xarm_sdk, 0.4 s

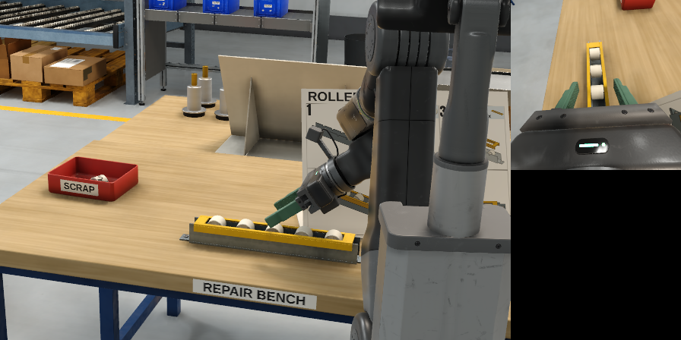R 496 164 927, 18 77 -62, 98 -22 0, 66. Base. Camera -957 194 1520, 94 1 -33, 2 -100 3
arm.set_servo_cartesian([495.7, 164.0, 927.3, 179.8, -52.0, 77.4])
arm.set_gripper_position(511)
base.move(0.0, 0.0, 0.0)

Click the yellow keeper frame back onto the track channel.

arm.set_servo_cartesian([458.7, 140.4, 991.6, 179.7, -52.0, 77.4])
arm.set_gripper_position(850)
base.move(-0.2, 0.1, 0.0)
